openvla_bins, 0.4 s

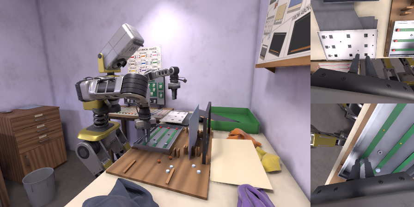R -51 204 854, 4 98 20, 92 -11 37, 14. L 151 -44 1187, 4 98 20, -61 18 -77, 18. Base. Camera 401, -4 -98 -20

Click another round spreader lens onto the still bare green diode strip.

128 133 129 128 128 128 0 128 128 128 128 128 128 42 128 128 128
